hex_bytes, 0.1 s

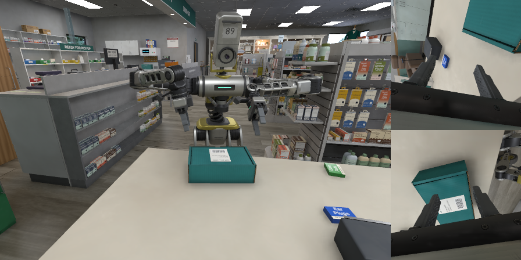R -35 258 753, 21 98 -3, 2 3 100, 60. L 264 265 748, -1 57 -82, 0 82 57, 70. Base. Camera 446, 0 35 94, 100 0 0

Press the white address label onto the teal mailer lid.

done
